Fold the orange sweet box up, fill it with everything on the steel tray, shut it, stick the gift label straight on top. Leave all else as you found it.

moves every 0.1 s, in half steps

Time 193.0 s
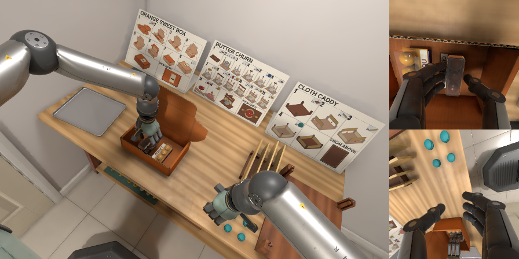C552 R551665301501598521432516428034t500473645i523525647m500525646r477525646e585571226 L484695376500600500413500550037t500528645i523474647m500473647r477474646e420588359

hold
hold
L496500500m500500499
hold
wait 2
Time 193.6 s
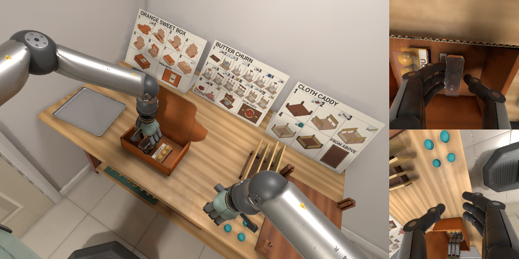C552 R551665301501598521432516428034t500473645i523525647m500525646r477525646e585571226 L484695377500600500413500550037t500528645i523474647m500474646r477474646e420588359

R475478550497496497500 L495460496
R452458600495492496500 L493420495
R438450622494490493500 L484396503501506498500
R438450622494492493500e430456638 L473390503502516501500t500499499i500501499m500501500r500501500
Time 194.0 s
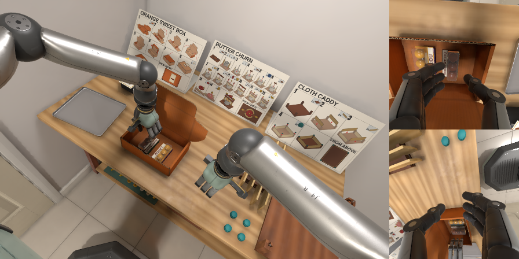C552 R542657322503599517437515424034t500473645i523525647m500525646r477525646e578565247 L482678377500600501415500553037t500528645i523474647m500474646r477474646e415580360

R442450617494492493500 L462394516506544502500t500499499
R446450612496490494500 L452404531508572501500t500499500i500501500
R453454609495490496500t500504499i500498500m500498500r500498500e405472601 L445414544510588502500t500498500i500501500
R465458611493492497500t500501500i500499500m500499500r500499500e393468593 L443416551513598500500t500494499i500503500m500502500r500502500
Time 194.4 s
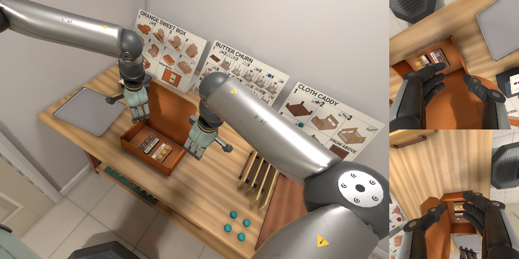C552 R532647348505599512443513419032t500474645i523524647m500524646r477524646e559557272 L471658385502600507456494590034t500527645i523475647m500474646r477475646e404565359

R493470600491492501500t500503500i500499500m500499500r500499500e400486580 L446422554512598502500t500500501i500501500m500499500r500499500
R519484586488492504500t500506498i500497499m500497499r500497499e402506575 L455428558509596503500t500496499i500503500m500502500r500502500
R537492572490494505500t500501500i500499500m500499500r500499500e407522568 L483446564502586505500t500501500i500501500m500501500r500501500
R538492559492496505500t500499500e407532560 L511466568497572507500t500498500m500501500r500501500
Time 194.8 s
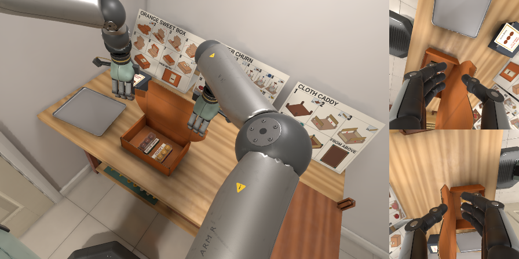C552 R535644366502600502446503416027t500478644i523522646m500522646r477522646e537556288 L464644399506600508522491597031t500524644i523477646m500476646r477476646e396555356

R526494533r500501501 L531484567492560510500t500495499i500502500m500502500r500502500
R510494512500498500500 L538494563490550511500t500501500i500499500m500499500r500499500e633512486
R504498500 L531494542493536508500i500499500m500501500r500501500e618516482
L517490517t500503501i500499500
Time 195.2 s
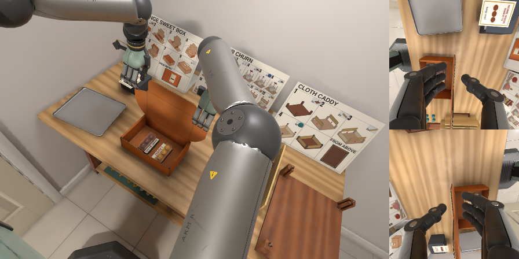C552 R538643370501600501448501415029t500476644i523523646m500523646r477523647e529559293 L471643411500600500553500585030t500524644i523477646m500476646r477477646e419555353

L500496500502504501500
R496496494
hold
hold
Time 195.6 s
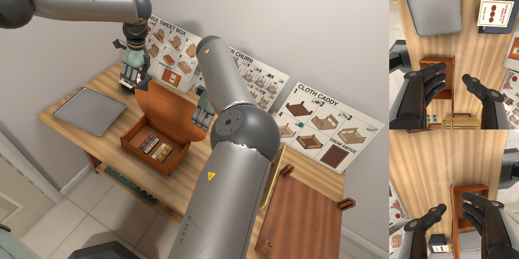C552 R537643370501600501447502415030t500476644i523523646m500523646r477523647e529559293 L470643411501600501553499585031t500525645i523477646m500477646r477477646e421555353

hold
R505502493 L504498495
R503502493
L500498494
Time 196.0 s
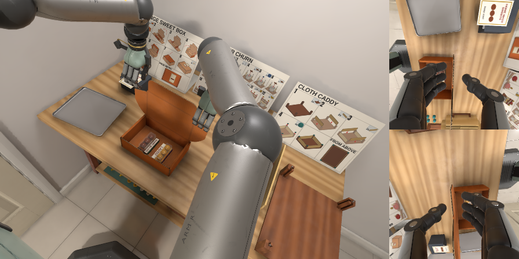C552 R538644369501600501447501415030t500476644i523523646m500523646r477523647e529559293 L471643411500600501553499585031t500525645i523477646m500477646r477477646e421555353

hold
hold
R505522498499496502500i500499500r500498499 L497522497t500499500i500501500
R507542498499494502500t500503500i500496500m500496500r500495499 L495542496497500501500t500495500i500504500m500503500r500504500
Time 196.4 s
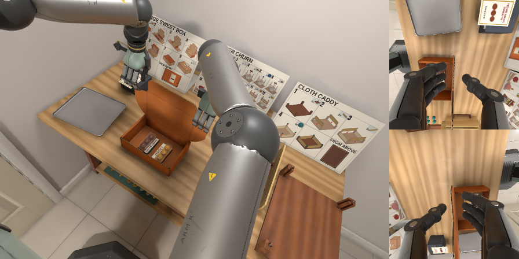C552 R538647369501600500449501414029t500476644i523522646m500523646r477522647e529560293 L470646411500600501553499585030t500525645i523477646m500477646r477477646e421556353

R507548498497494501500t500504500i500495500 L494548498i500505500m500504500
R507540498t500505500i500494500m500494500r500494500 L496540499t500494500i500506500m500505500r500505500e507538511
R501530496500498500500t500507500i500495500 L496528494t500495500i500505500m500507500r500504500e505534510
R498520493t500505500i500495500m500496500r500496500 L496520494t500495500i500505500m500505500r500504500
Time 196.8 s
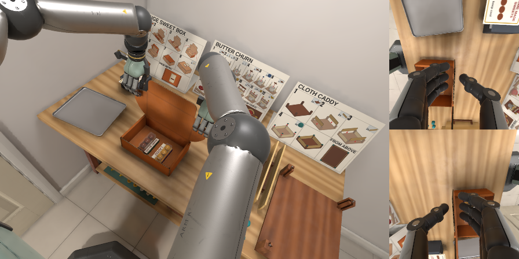C552 R539655370500600499451499413018t500481644i523516647m500517646r477517646e529566295 L470654411500600500553500585018t500519645i523483647m500483646r477483646e420563355

R498510493i500495500m500495500r500496500 L498510493500498500500t500495500i500505500r500504500
R501504492500504500500t500504500i500495500r500496500 L500504494500496500500t500495500i500505500m500504500r500504500
R500502494i500495500m500495500r500496500 L500500496500496500500t500495500i500505500r500504500
R498502493500508500500t500504500i500495500m500495500r500496500 L498500495500492500500t500495500i500505500m500504500r500504500
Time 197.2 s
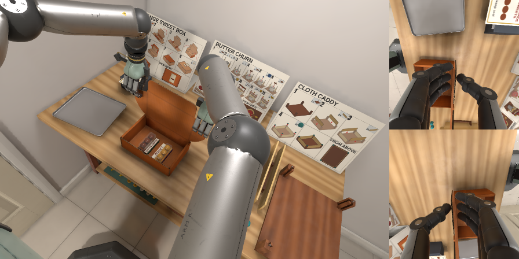C552 R539656370500600499449499414009t500485644i523511647m500512646r477512646e530567295 L470656411500600499551501586009t500513645i523489647m500487646r477487646e420564356

R493500489500520500500t500504500i500495500m500495500r500496500 L496500488502480501500t500495500i500505500m500504500r500504500
R489498483500536500500i500495500m500495500r500496500 L494500481502464501500t500495500i500505500m500504500r500504500
R484498479500552500500t500504500i500495500m500495500r500496500 L494496476500448500500t500495500i500505500m500504500r500504500
R482500479500564500500t500499500m500495500r500495500 L495496473498436499500t500499500m500504500r500500501
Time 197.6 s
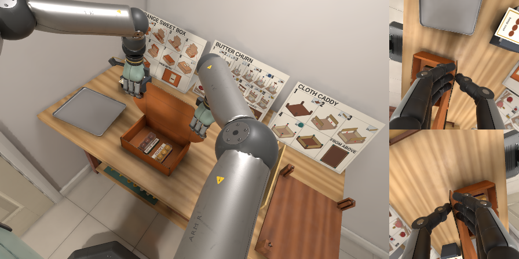C552 R537657367501600499425500434002t500487645i523505647m500506647r477510647e533567294 L468656407500600500521500598002t500511646i523494647m500491646r477489647e416565357

R478500479500570500500t500506498i500498499m500498499r500497499 L499498470500430500500m500504501r500500499
R475500482499572502500t500517492i500493496m500493496r500491496e508502496 L504498467499428502500t500497499m500499500r500503499e493502502
R473500488499572502500t500529483i500488493m500489493r500486492e498496499 L508498467497426501500t500484493i500506497m500504497r500509496e501496498
R471498491500574500500t500530482i500488493m500488493r500483492e492500504 L513498466498426499500t500473485i500511494m500510494r500515494e503496499
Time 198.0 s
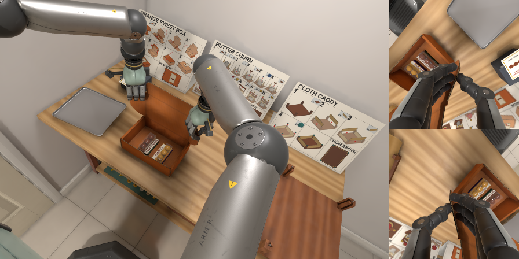C552 R532657365500600499402500483000t500489644i523501644m500504645r477508646e536567292 L469656401500600500467500594000t500511646i523498645m500494646r477489647e411565358

R469498497500574500500i500489495m500486493e487504506 L514498469500426500500t500466479i500515492m500514493r500519492e507500498
R468498501502572501500e482502508 L517496472500426500500t500469480e510512502
R469496503502572501500e476502512 L522496474500424500500
R471500504502570501500i500488494r500487494e481508510 L522498474501428498500t500470481r500516493
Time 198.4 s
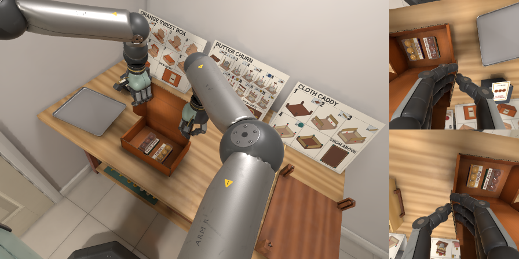C552 R526657365501600500407501537000t500489644i523501645m500504645r477506646e534567293 L472656397500600500421500562000t500509645i523498645m500494645r477491646e411566358

R470506493511558498500 L516504470509442493500
R467512479522544491500 L503512463518456485500
R469518467532524484500 L493516457528474481500
R472524460537508482500 L483522455536490479500
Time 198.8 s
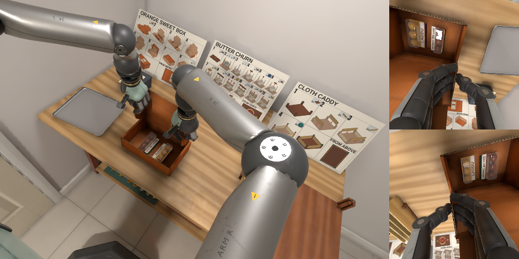C552 R520660361511598517420499561000t500489644i523501645m500504645r477506646e543567288 L472659389509598518407502538000t500509645i523498645m500494645r477491646e399569360

R474532456542502479500 L478530456539498476500
R472542454546500474500e518512492 L479540454544500474500
R472552454549500471500e495518509 L477550453549502471500
R476558457549500471500 L480556456550502469500i500515492r500514494
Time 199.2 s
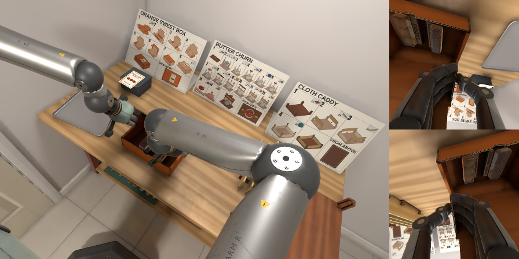C552 R515669353529582549420493560000t500489644i523501644m500504645r477506646e549569285 L467668381528582549408508539000t500509645i523498645m500495645r477492646e381577360

R479552464543500476500 L485550465542500473500
R487534478529498485500 L491532478527500484500
R492522486517498489500 L496520488518502492500
R497518490512500492500i500487493m500487494 L500516489515502493500e474534490
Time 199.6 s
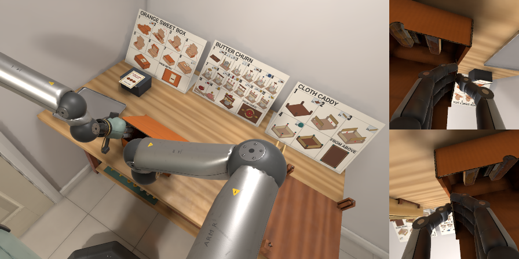C552 R513675349536568564419490557000t500489644i523502645m500504645r477506646e542577291 L466675377537568564409511541000t500509645i523498645m500495645r477492646e374588358

R497518490512500492500 L500516489513502494500e478530492
R497516490512500492500 L500516489511502493500
R495518490512500492500 L502516488514502492500
R497516490512500490500 L503516486514502492500
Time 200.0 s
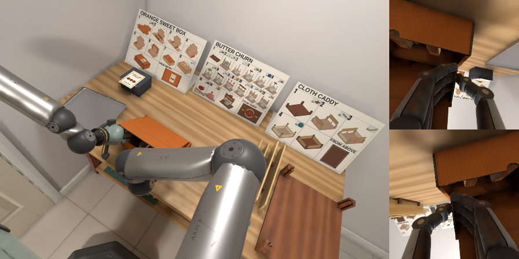C552 R512679348540560569418489557000t500489644i523502645m500504645r477505646e536583295 L465679375540559570410512542000t500509645i523497645m500495645r477492646e371591357

R496514492512500492500 L498512493512500496500
L496504499
hold
R499500497
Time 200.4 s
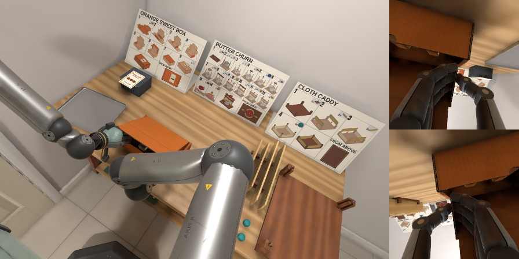C552 R512680347541556572418488556000t500489644i523502645m500504645r477505646e532587296 L464680375541556572410511542000t500509645i523498645m500495645r477492646e378588359

hold
Rt500519490i500491495m500492496r500493496e496498500 Li500516491r500513494
R501502496t500505498i500498499m500498499r500498499e489490502
R504502495t500499500i500501500m500501500r500501500e487486506
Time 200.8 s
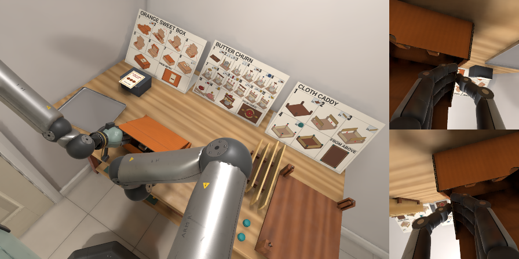C552 R512680347541556572418488556000t500488644i523502645m500505645r477506646e531586297 L464680375541556572410511542000t500509645i523498645m500495645r477492646e378588359

R504500495
R504500495
R505500491499498497500e494492504
R501496485498498495500t500499500i500502500m500502500r500501500e481486506
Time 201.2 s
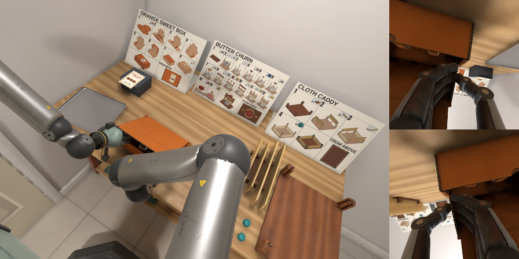C552 R512680346541556572417490555001t500487644i523503645m500506645r477508646e529584297 L464680375541556572410511542000t500509645i523498645m500495645r477491646e378588359

R490490475495496492500t500495499i500507500m500508500r500506499e457476514
R490484464492492488500t500497500i500506501m500506501r500504500e448460513
R508476456485488488500t500494500i500510501m500507501r500507500e485446499
R534474455478484492500t500497501r500504501e552436475 Le498506499
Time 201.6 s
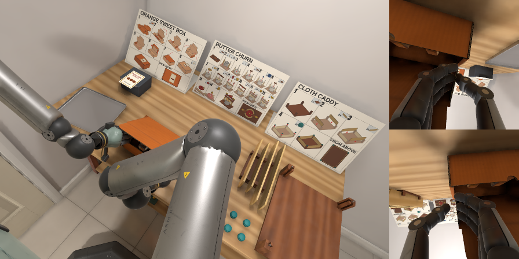C552 R512676339540559570413501549013t500482644i523511645m500512646r477515646e522576299 L464679375541556572410511542000t500509645i523498645m500494645r477490647e378587360

R560474458472478496500t500494500i500509501m500507500r500506500
R572474463471472498500t500497500i500505501m500504500r500500499e642416412 Lr500516493
R567474476474466497500t500494500i500507501m500507500r500494497e625414399
R547476494479458494500t500492501i500508501m500508501r500497498e599430400
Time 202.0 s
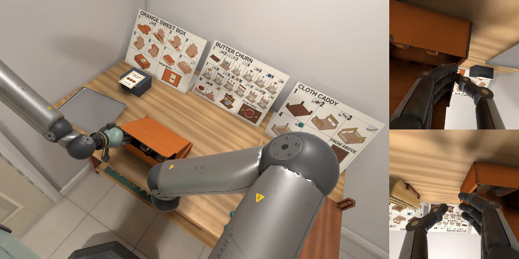C552 R526672332528572564405512528024t500478645i523518646m500519646r477521647e547559283 L465679375541556572410511543000t500508645i523498645m500494645r477490647e378588359

R535478504483454494500t500494501i500506501m500506501r500502500e582450405 L496500500501500498500
R534480511484450492500t500496500i500504500m500504500e575468406
R537478516485442490500t500495500i500505500m500505500r500504500e576490404
R540478519483438487500m500504500e569504411
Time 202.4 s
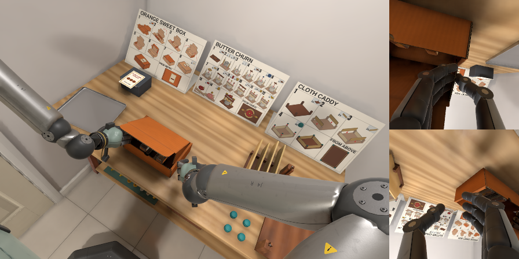C552 R532668335508579561403520487036t500472645i523525647m500525647r477525647e563551264 L465679375541556572410511543000t500508645i523498645m500494645r477489647e379587360

R545478523481430487500e560516420
R549478529477420487500i500501500m500501500r500501500e549528437
R540484541476438502500t500496500i500504500m500503500r500504500e533544474
R522498555474476524500t500497500i500502500r500503500e517564517
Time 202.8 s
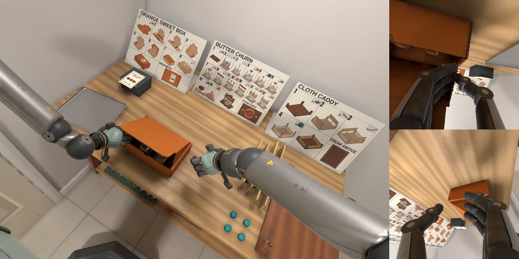C552 R541665342484588545421515441042t500468645i523528647m500528647r477528647e573556251 L465679375541556572410511543000t500508645i523498645m500494645r477490647e379587360

R504514570471516545500t500496500i500504500m500504500r500504500e507588545
R490526579467544560500t500498500i500502500m500502500r500502500e495600560
R485532582466558568500t500496500i500504500m500504500r500504500e479596567
R484532584466562568500t500498500i500502500m500502500r500502500
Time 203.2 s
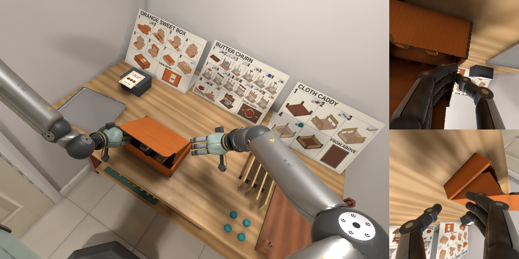C552 R539671360457583534411464473048t500465645i523531647m500531647r477531647e572576263 L465679375541556572410511543000t500508645i523498645m500494645r477490647e379587360

R482532583467562567500t500496500i500504500m500504500r500504500
R480534578468558563500t500498500i500501500m500501500r500501500
R473532567476546549500t500496500i500504500m500504500r500504500
R458532555486530531500t500493500i500507500m500507500r500506500 Lt500473483e490514498
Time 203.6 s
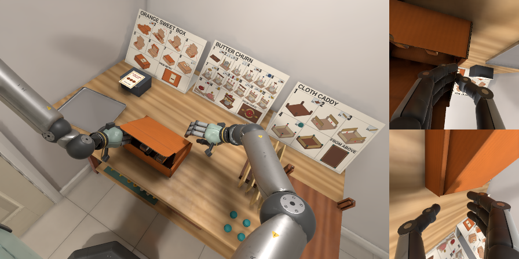C552 R533678377438569537431429517054t500462645i523534647m500534647r477534647e563596275 L465679375541556572410511543000t500508645i523498645m500494645r477490647e379587360

R452526538t500490500i500510500m500510500r500510500 Lt500486493i500508496m500507497r500508497
R453520517503502499500t500488500i500511500m500511500r500511500 L496500499t500501500i500500501m500500501r500500501e484518496
R466512500507498492500t500487500i500512500m500512500r500512500 L496500500i500499500m500499500r500499500e482518497
R478506485508494490500t500487500i500512500m500512500r500512500 L494500500t500499500i500501500m500501500r500501500e482516497
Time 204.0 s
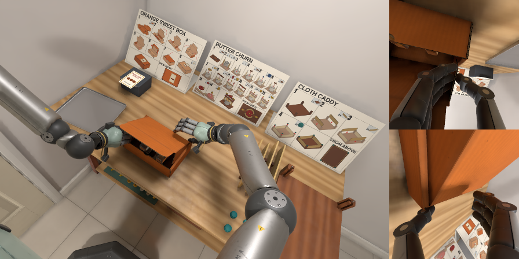C552 R524683380439569539431429517080t500450645i523547647m500547647r477547647e558602279 L464679375541556572410512543001t500511646i523496646m500492646r477488648e376590359

R489500483505494491500r500509500 Lt500499499i500500499m500500499r500500499e487512495
R495498490t500495500 L494500498r500501499
Rt500499500 L490496492502506505500t500502499i500497499m500497499r500497499e485504494
L484490479506512513500t500504499i500494500m500496500e481502495
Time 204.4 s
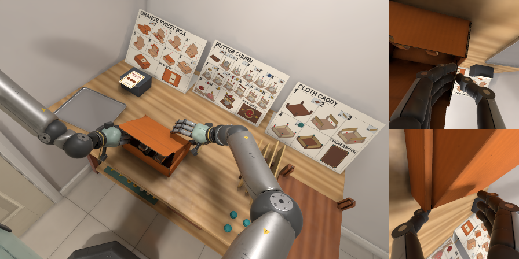C552 R523683378440570539429431514092t500444645i523553647m500553647r477554647e560601277 L463679375542556571411508545003t500511645i523494645m500491645r477487647e373591358

L473484481506518517500i500493500m500495500r500497500e447504482
L462478494501522522500t500506500i500490501m500493501r500495500e399504461
L452476510496524522500t500503500i500494501m500496501r500497500e391494449
L449474524492522522500t500506500i500493501m500494501r500496499e418472457
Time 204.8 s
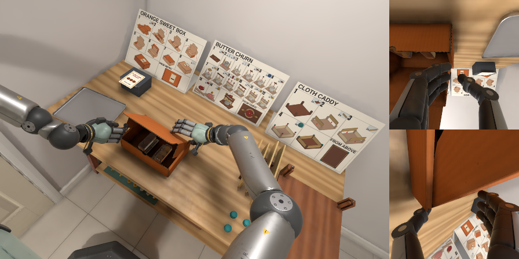C552 R522683378440570539429431514092t500444645i523554647m500553647r477554647e560601277 L454675375544563564420495560014t500516645i523486646m500485646r477481647e356591351

L450472531489522524500t500508500i500492500m500492500r500493499e436472461
L464452527490530528500i500492500m500493500r500494499e455468471
L484422520491548535500m500496500r500497500
L504398506496560539500
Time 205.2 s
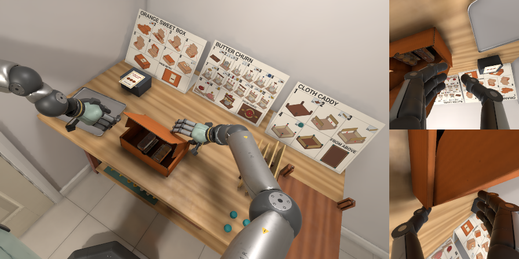C552 R523683379440570539429431514092t500444645i523554647m500553647r477554647e559601277 L449662380544577546443484581027t500523645i523478646m500478646r477476646e344583343

L521390491502566539500r500502500
L539406470517568528500
L561436444534568511500r500501500e516476508
L574464421546568498500e507498505
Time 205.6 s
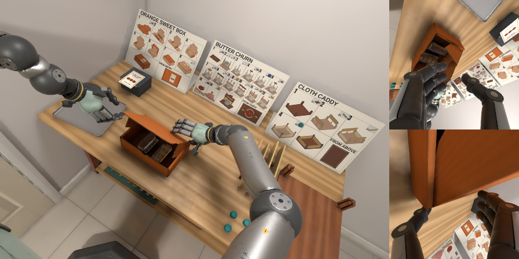C552 R523683378440570539429431514092t500444645i523554647m500553647r477554647e559601277 L459646371553577536492462592028t500524645i523477646m500478646r477478646e347575344

L580474410553570490500e499518502
L583480409555570484500e500530504
L584482412551566483500e507532509
L581488421542554486500e531526524
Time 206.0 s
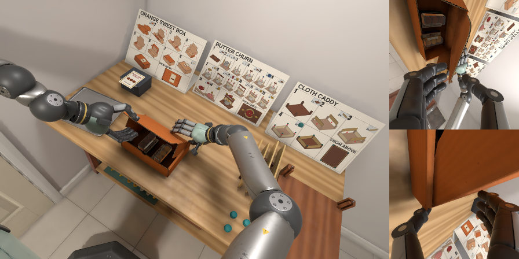C552 R523683378440570539429431514092t500444645i523554647m500553647r477554647e560601277 L477642352576558530528430565028t500524645i523477646m500478646r477478646e348579345

L579500437529538490500e556520538
L578510452515522493500e577514546
L576516462e593508547
L557514472e579506536
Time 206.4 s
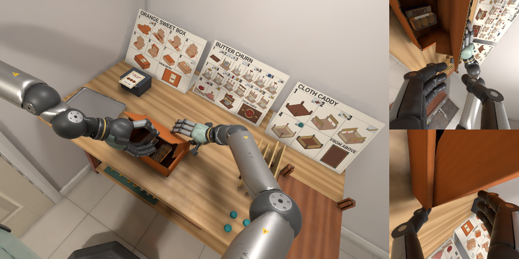C552 R523683379440570539429431514092t500444645i523554647m500553647r477554647e559601277 L493644343582552524533423554028t500524645i523477646m500478646r477478646e363582354

L527506484501500498500e541504517
hold
hold
hold
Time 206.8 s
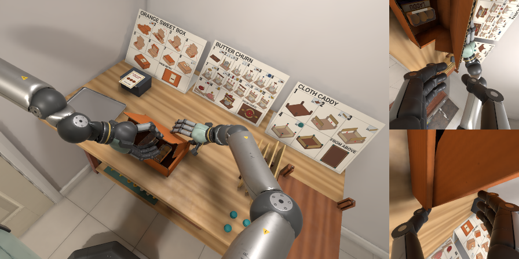C552 R522683378440570539429431514092t500444645i523554647m500553647r477554647e560601277 L495645342582551525533422553028t500524645i523477646m500478646r477478646e368582356

hold
hold
R498498499 L500498500
hold
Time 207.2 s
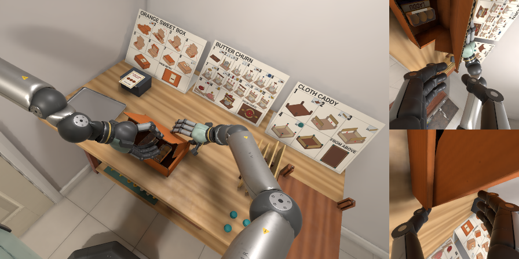C552 R523683379440570539429431514092t500444645i523554647m500553647r477554647e559601278 L495645343582552524533422554028t500524645i523477646m500478646r477478646e368582356

hold
hold
L501498498
L500496500
L498490510494500504500
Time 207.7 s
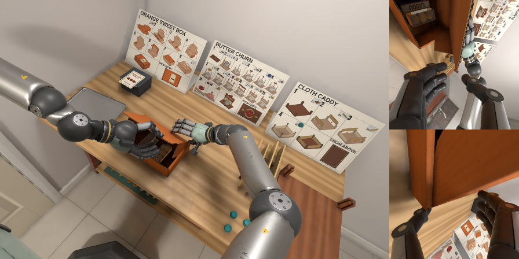C552 R522683379440570539429431514092t500444645i523554647m500553647r477554647e559601278 L495644343582552524533423554028t500524645i523477646m500478646r477478646e367582356

L498486523488500508500t500499500m500501500r500501500
L502496524489500507500r500500501
L508512520t500492498i500503499m500504499r500503499
L511520517t500498500i500502500m500502500r500502500
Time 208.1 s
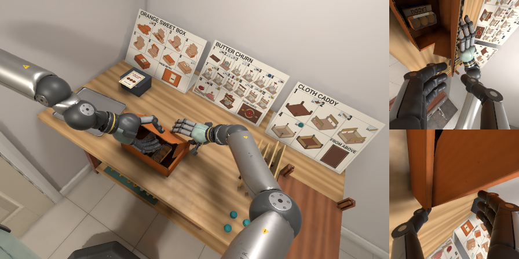C552 R522683379440570539429431514092t500444645i523554647m500553647r477554647e559601278 L496645348580556521536427559023t500521644i523478646m500480646r477479646e367579356

L510520512499500502500t500496500i500503500m500504500r500505500
L508516512t500497501i500503501m500503501
L507512509497500501500i500503501m500504501r500504501
L503508503i500504500m500503500r500503500
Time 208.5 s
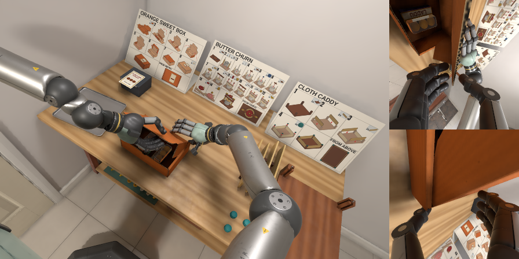C552 R522683379440570539429431514092t500444645i523554647m500553647r477554647e559601278 L497649351579557520537429560017t500518645i523481647m500483647r477483647e370581357

L501502498500500500500t500498500i500501500m500501500r500501500
Lt500493498i500504499m500504499r500504499
Lt500498500i500503500m500503500r500503500
Lt500496500i500504500m500505500r500505500
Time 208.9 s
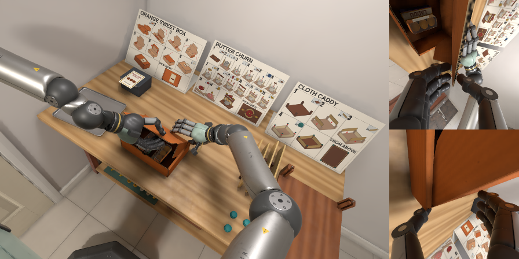C552 R522683379440570539429431514092t500444645i523554647m500553647r477554647e559601278 L497649351580557520537428560010t500514644i523485646m500487646r477486646e370581357

L501498498t500497501i500504500m500505500r500504500
Li500504500m500505500r500505500
Lt500496500i500504500m500505500r500505500
Lt500495500i500504500m500505500r500505500
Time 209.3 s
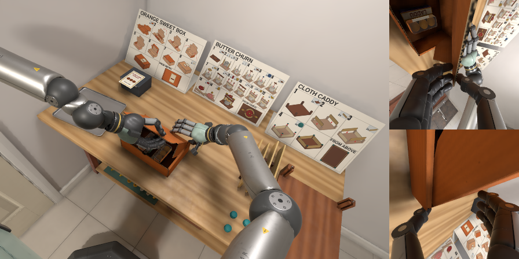C552 R522683379440570539429431514092t500444645i523554647m500553647r477554647e559601278 L497649351580557520537428560002t500511645i523489646m500492647r477491647e370581357

Lt500495500i500504500m500505500r500505500
Lt500501500i500504500m500500499
Lt500501499i500502500m500500499r500500499
Lt500487494i500505498m500508497r500506497
Lt500475487i500510495m500514495r500511495
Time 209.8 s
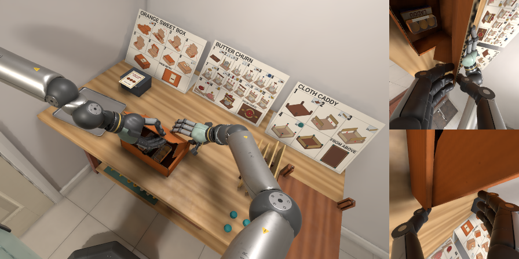C552 R522683379440570539429431514092t500444645i523554647m500553647r477554647e559601278 L497649351580557520537428560000t500510645i523492646m500493647r477494646e370581357

Lt500469481i500514493m500518492r500515493
Lr500515492
Li500514493m500518491r500516492
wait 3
L499498497
L497498497
hold
